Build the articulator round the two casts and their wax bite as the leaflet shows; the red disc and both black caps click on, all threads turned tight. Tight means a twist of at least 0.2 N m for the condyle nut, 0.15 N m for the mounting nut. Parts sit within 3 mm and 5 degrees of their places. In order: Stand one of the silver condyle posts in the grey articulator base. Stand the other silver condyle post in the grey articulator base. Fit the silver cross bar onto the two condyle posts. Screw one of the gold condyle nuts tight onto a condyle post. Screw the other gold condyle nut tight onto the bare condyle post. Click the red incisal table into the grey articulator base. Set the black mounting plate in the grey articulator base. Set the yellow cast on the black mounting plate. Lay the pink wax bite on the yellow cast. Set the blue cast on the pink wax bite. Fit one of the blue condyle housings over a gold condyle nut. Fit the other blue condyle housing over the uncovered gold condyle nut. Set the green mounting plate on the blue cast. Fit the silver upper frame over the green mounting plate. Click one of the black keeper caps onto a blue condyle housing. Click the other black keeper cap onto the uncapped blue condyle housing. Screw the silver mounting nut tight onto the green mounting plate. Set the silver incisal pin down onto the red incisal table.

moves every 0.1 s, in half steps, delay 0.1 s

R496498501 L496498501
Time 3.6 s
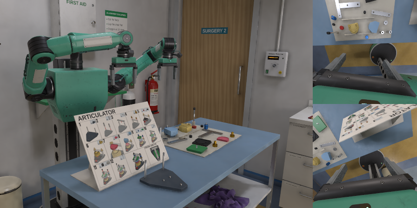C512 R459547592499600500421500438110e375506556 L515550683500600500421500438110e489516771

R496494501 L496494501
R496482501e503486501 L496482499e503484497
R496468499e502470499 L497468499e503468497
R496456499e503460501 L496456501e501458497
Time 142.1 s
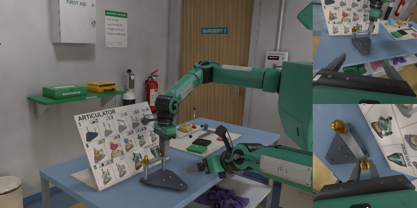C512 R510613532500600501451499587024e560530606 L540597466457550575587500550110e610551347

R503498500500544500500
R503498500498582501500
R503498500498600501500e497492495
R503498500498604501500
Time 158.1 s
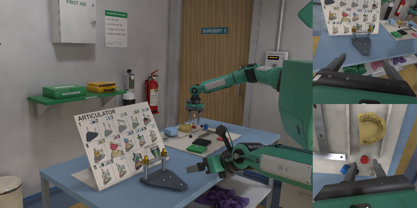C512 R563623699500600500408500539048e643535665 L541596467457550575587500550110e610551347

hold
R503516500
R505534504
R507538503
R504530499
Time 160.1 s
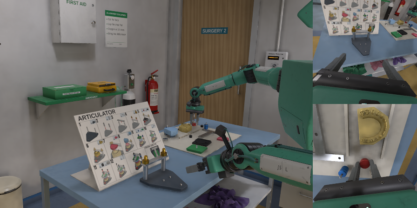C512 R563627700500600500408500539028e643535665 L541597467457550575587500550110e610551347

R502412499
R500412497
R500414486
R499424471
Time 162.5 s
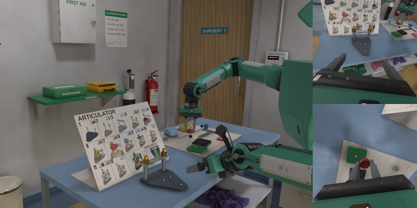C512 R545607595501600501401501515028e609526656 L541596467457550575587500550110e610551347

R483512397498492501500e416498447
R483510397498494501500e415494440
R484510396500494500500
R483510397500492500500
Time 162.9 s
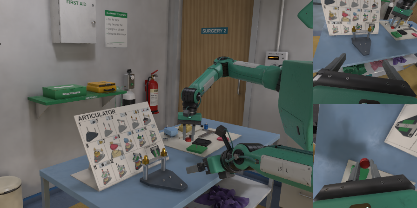C512 R540611572500600500400500510028e590525644 L541597466457550575587500550110e610551347

R483512397498492501500
R484512398498492501500e431508424
R485512397500492500500e432508416
R483510397500494500500e438512414
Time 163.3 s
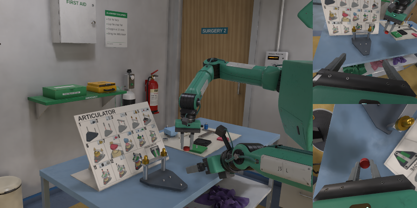C512 R537613552501600500400501505028e573527628 L541597466457550575587500550110e610551347

R483512397498494501500e445518414
R484512398498492501500e452518412
R484510398498492501500e456518408
R484510398498492501500e462518406
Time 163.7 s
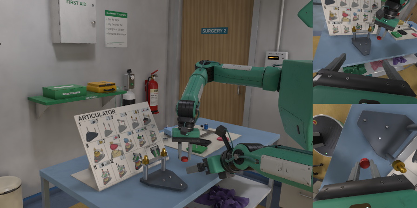C512 R532616526501600501400501498028e561530608 L541597466457550575587500550110e610551347

R485512403498494501500
R487514413498494501500
R491518435
R495522462500498500500
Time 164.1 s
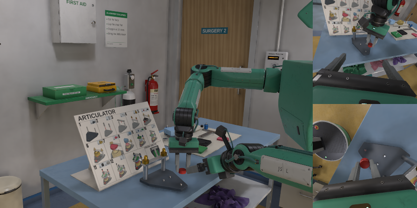C512 R528620504501600500400501493028e554534588 L541597466457550575587500550110e610551347

R498514484500498500500
hold
hold
hold
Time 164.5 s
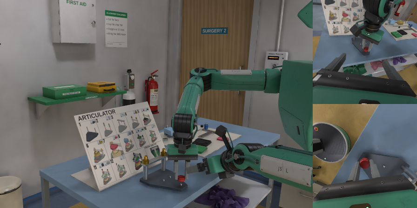C512 R527623499501600500400501492028e553537583 L541597466457550575587500550110e610551347

hold
hold
R502498503
R503498505
hold
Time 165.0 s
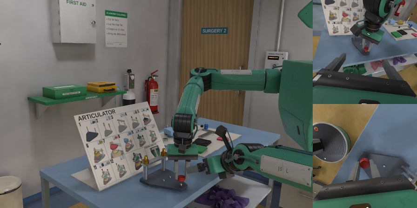C512 R527623499501600500400501492028e553537583 L541597466457550575587500550110e610551347

hold
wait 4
R502510503498500501500
R501520504496500501500
R500520503
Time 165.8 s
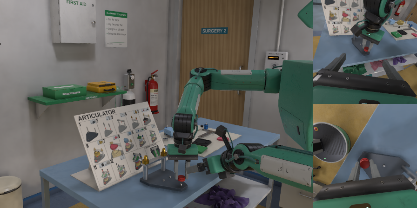C512 R527623499501600500400501492028e553537583 L541597466457550575587500550110e610551347

R501516502
R503514500
R503512500
R501508502498500501500
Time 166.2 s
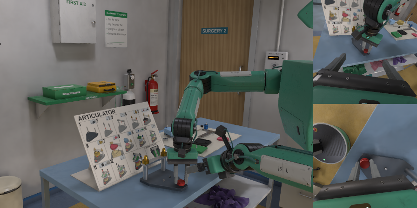C512 R527628500501600499400501492028e553540583 L541597466457550575587500550110e610551347

hold
hold
R501506502
R501512502
R501518502
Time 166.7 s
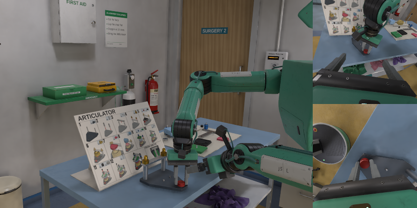C512 R527629499501600498400501492028e553541583 L541597466457550575587500550110e610551347

R501522502
R501522502
R501520502
R501514502
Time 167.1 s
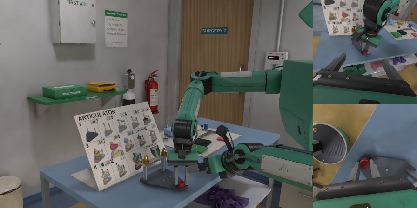C512 R527629500501600498400500492028e553541583 L541596466457550575587500550110e610551347

R501508502
R501500502
R501494502
hold
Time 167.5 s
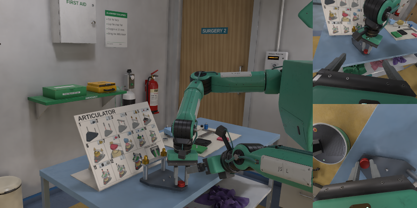C512 R527629500501600498400501492028e553541584 L541597466457550575587500550110e610551347

R501492502
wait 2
R501496502
R501498502500500500514
hold
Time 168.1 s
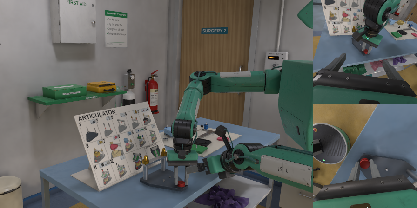C512 R527629500501600498400501492028e553541584 L541596466457550575587500550110e610551347

hold
R501500502
hold
hold
hold
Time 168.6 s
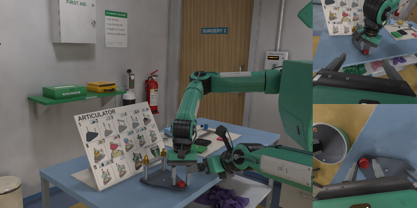C512 R527629500501600498400501492042e553541584 L541597466457550575587500550110e610551347

R506472508500502500540
R511448519500502500540
R528456549500506500540e510462552
R544482579500512500536
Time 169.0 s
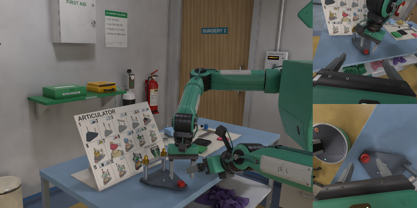C512 R529622502501600498400501493078e553538586 L541597466457550575587500550110e610551347

R549492595500514500500
R547494597500512500500
R544496589502512499500
R540498580502512499500e537516579
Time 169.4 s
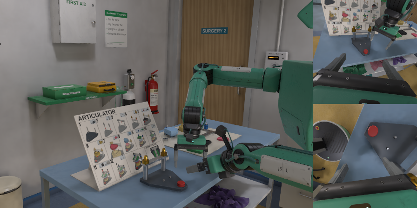C512 R539621522500600498400500503104e559533605 L541596466457550575587500550110e610551347

R538498584502512499500e558572599
R539498595500512500500e578594609
R540498604500514500500e585572599
R539496602502514499500e582530587
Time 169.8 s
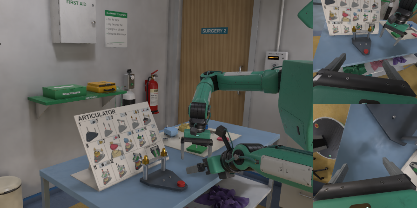C512 R547620542500600498401500512104e572544626 L541597466457550575587500550110e610551347

R536496602502514499500
R532496600503514500500
R531496601503514500500
R530498604500514500500
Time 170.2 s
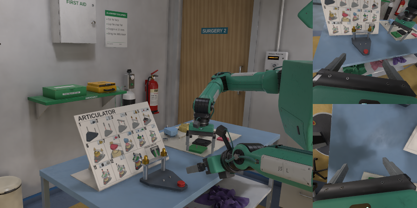C512 R553619561500600499402500522104e591547645 L541597466457550575587500550110e610551347

R528498605500514500500e594478556
R527498603502514499500
R525496603502514499500
R521498605500514500500
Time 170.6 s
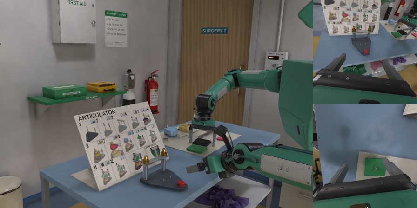C512 R560619587500600499406500534104e613543658 L541596467457550575587500550110e610551347

R518500605500514500500
R517500603503512500500
R515500603503512500500
R514500598500514500500
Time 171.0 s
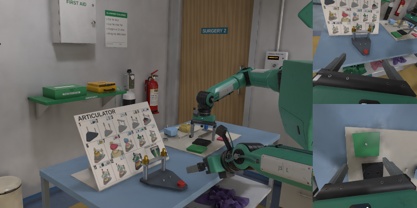C512 R564619610500600500410500543104e633540664 L541596467457550575587500550110e610551347

R511506581500512500500
R508516556
R504516529503504500500
R503508510
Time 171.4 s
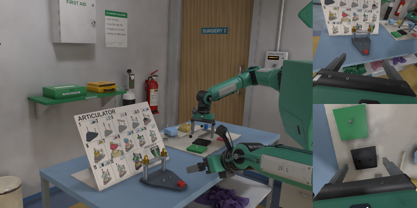C512 R566622626500600500413500549104e645539665 L541596467457550575587500550110e610551347

R501500502500500500500
hold
R502498499
hold
hold
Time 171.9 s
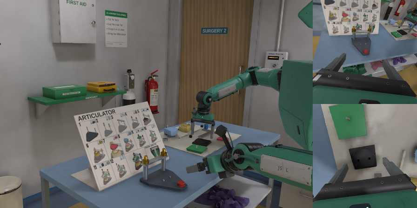C512 R566622627500600500413500549104e645539665 L541596467457550575587500550110e610551347

R501498494
hold
hold
hold
R503520498
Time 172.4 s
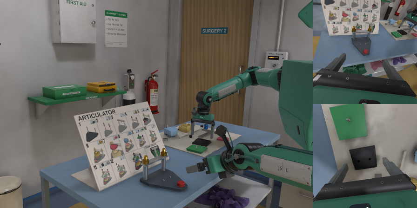C512 R565622626500600500413500549104e645539665 L541597467457550575587500550110e610551347

R505540494
R504544495
R502536499
R502518499
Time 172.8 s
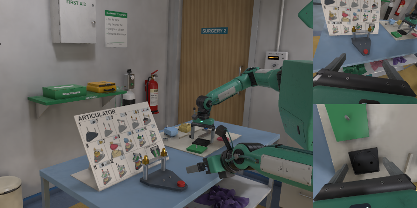C512 R566628625500600500413500549104e643540665 L541596467457550575587500550110e610551347

hold
R502498499
R502498499500502500460
R502498499500502500460
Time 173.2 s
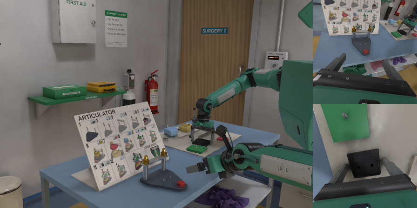C512 R566632625500600500413500549104e642541665 L541596467457550575587500550110e610551347

R502498499500500500460
R503498500500498500460
R503498500500500500490
R502498499501500502490
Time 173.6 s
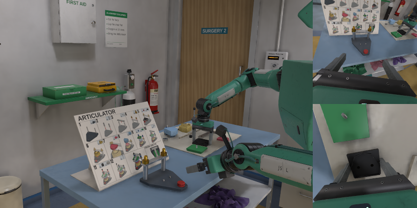C512 R566632625500600500413500550085e642541665 L541597467457550575587500550110e610551347

R502498499501500502490
R502498499500500500500
hold
hold
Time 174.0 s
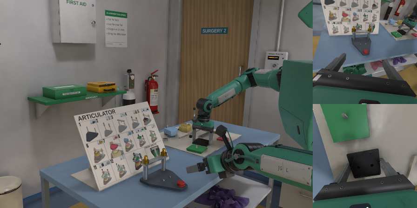C512 R566632625500600500413500550085e642541665 L541596467457550575587500550110e610551347

hold
R499470496500498500500
R494442485500496500500e500484503
R484436457500486500500
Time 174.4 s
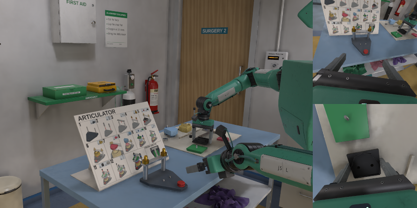C512 R566630625500600500413500549085e642541665 L541597467457550575587500550110e610551347

R470446428500476500500
R462460409500470500500
R459468404500468500500
R460472403500466500500
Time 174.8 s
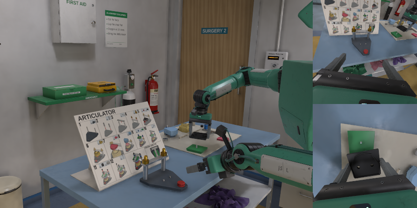C512 R560618611500600500406500535085e632540664 L541596467457550575587500550110e610551347

R460472403500466500500e401500468
R459472401500468500500e400494463
R459472401500468500500
R459474401500466500500
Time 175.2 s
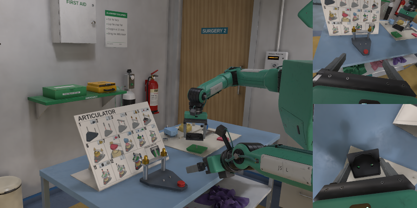C512 R549612587500600500400500507085e611540657 L541596467457550575587500550110e610551347

R460474403500466500500
R460472403498468501500
R460472403498468501500e416492435
R460472403498466501500e417488429 Le497502502
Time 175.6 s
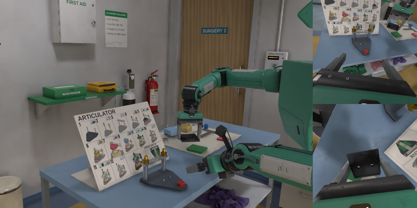C512 R539606565501600500402501481085e591540645 L541597466457550575587500550110e610551347

R460474403500466503500e422492423
R460478403500466500500e427494419 Le497506500
R459480401500466500500
R460488403500468500500
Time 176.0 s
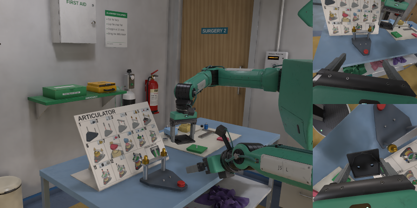C512 R530602544501600501410501456085e573537628 L541597466457550575587500550110e610550347

R457488403500466503500
R460496403498466501500
R462500406498468501500
R466514418498472501500
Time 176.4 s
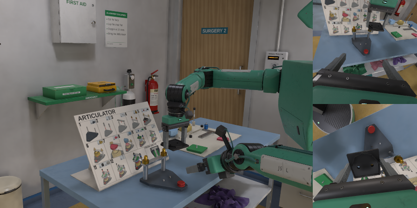C512 R520600522501600500425501434085e561537608 L541597466457550575587500550110e610551347

R473528438500478503500
R486546466500486503500
R495558489
R501564502
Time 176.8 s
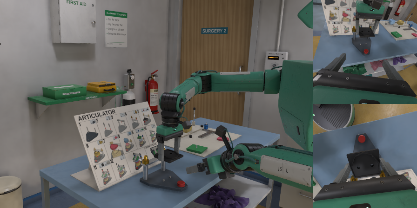C512 R515606510500600501435500424085e555541593 L541597466457550575587500550110e610551347

R501564504
R502558503500500500500
R503544500
R503524500
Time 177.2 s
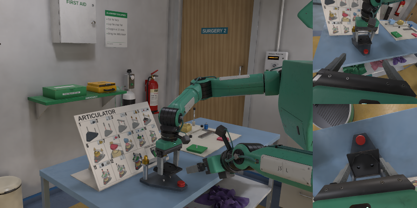C512 R515621510500600500435500424085e556549592 L541597466457550575587500550110e610551347

hold
hold
hold
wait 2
R502498506
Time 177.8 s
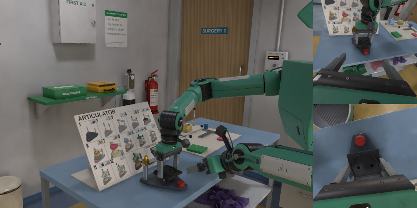C512 R515624509500600500435500424085e556551591 L541597466457550575587500550110e610551347

hold
hold
hold
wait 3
R503508500
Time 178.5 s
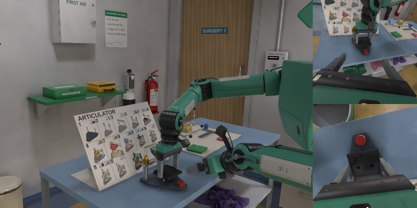C512 R515624510500600500435500424085e556550592 L541597466457550575587500550110e610551347

R504520499499500498500
R504522499
R503516500
R502514503
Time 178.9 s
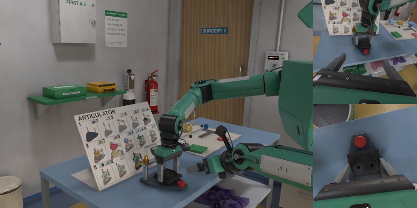C512 R515628510501600500435500424085e556553591 L541597466457550575587500550110e610551347

R502514503
R501508502
hold
hold
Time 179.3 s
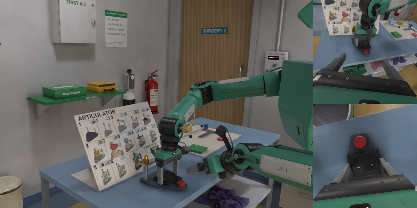C512 R515630510501600500435500424085e556554591 L541597466457550575587500550110e610551347

R503498500500500500513
hold
hold
R502498503
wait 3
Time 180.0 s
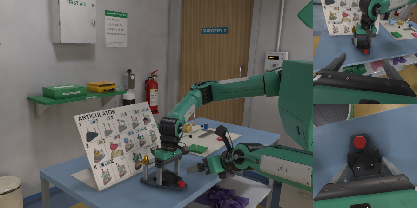C512 R515630510501600500435500424098e556554591 L541597466457550575587500550110e610551347

R503468500e497478502
R503438500
R501422502
R504416502
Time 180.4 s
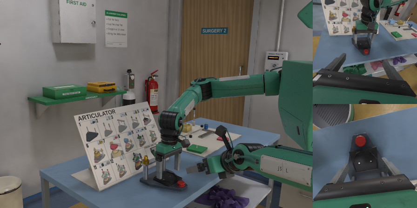C512 R515622510501600500435500424098e556550591 L541597466457550575587500550110e610551347

R503412505
R505416511499498498496
R516436540
R526458570500498500500
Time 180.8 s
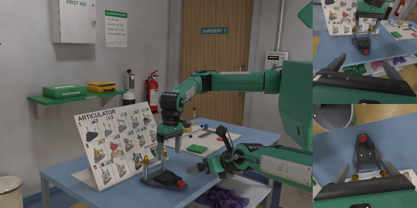C512 R516604511501600499435500424094e556541594 L541597466457550575587500550110e610551347

R532478593
R535492600500498500500
R535500600500496500500
R533502602
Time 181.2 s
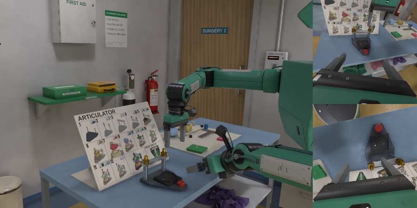C512 R522600529500600499436500423094e563537612 L541596466457550575587500550110e610551347

R532502603502498499500e555494581
R530502604502496499500e559496576
R530504604e564498575
R530508604500498500500e570500570
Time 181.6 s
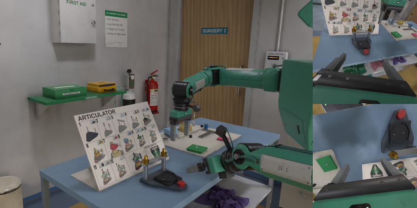C512 R529600554500600500439500421094e576537631 L541596466457550575587500550110e610550347

R527508603500498500500e571500565
R526506605500496500500
R526510605
R523506604500498500500
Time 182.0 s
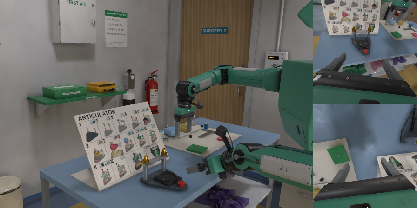C512 R535603577500600499440500420094e592537646 L541597466457550575587500550110e610551347

R523508604500498500500
R522508603502498499500
R520508604503496500500
R518508605
